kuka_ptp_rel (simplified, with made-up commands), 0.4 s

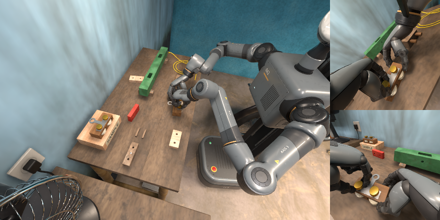R joints 35 61 -43 128 53 -59 81, 529 -55 29, -14 56 -82, 99 2 -15, 43, tips 16 17 123, 26 76 125, 6 76 124, -14 43 56. L joints 56 54 -56 128 51 -73 50, 519 20 55, -1 0 -100, -84 54 1, 17, tips 17 -30 124, 25 -62 125, 6 -64 125, -13 -40 66. Torso joints 551. Base. Camera 608 555 674, -1 -62 -78, -100 -6 6

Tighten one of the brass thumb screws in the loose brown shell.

R: GRIP(28.3)
R: SET_middle({middle_x 0.0, middle_y -0.1, middle_z 0.9})
L: PTP_REL {A1 3.48, A2 -0.93, A3 5.39, A4 -13.37, A5 39.01, A6 4.23, A7 -61.83}
L: GRIP(0.7)
L: SET_thumb({thumb_x -0.3, thumb_y 3.4, thumb_z 1.2})
L: SET_index({index_x 0.4, index_y -1.8, index_z 1.1})
L: SET_middle({middle_x 0.0, middle_y -1.6, middle_z 1.1})
L: SET_ring({ring_x 0.0, ring_y 0.0, ring_z -1.0})
